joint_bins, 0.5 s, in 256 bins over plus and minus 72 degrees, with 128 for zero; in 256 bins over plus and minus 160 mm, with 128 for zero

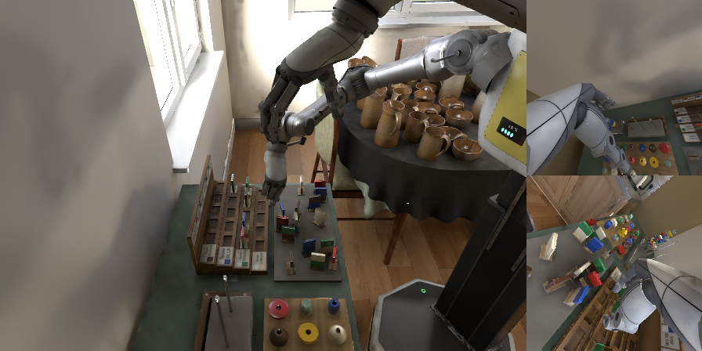R joints 9 60 -20 108 72 -56 -53, 563 -415 124, 26 -17 -95, 34 94 -7, 30, tips 13 19 134, 16 83 135, 7 47 80, -11 43 71. L joints 114 31 -72 71 -100 87 -115, 648 -89 599, 0 0 -100, -100 0 0, 104, tips 9 10 133, 25 -112 135, 6 -113 135, -11 -113 131. Torso joints 865. Base. Camera 898 336 888, -30 -71 -64, -91 41 -3

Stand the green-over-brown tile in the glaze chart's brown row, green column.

139 126 119 127 151 113 70 74 128 128 128 128 128 128 128 128 128 128 128 128 128 128 128 128 128 128 128 255 128 128 128 128 128 128 128 128 128 128 128 128 128 128 128 128
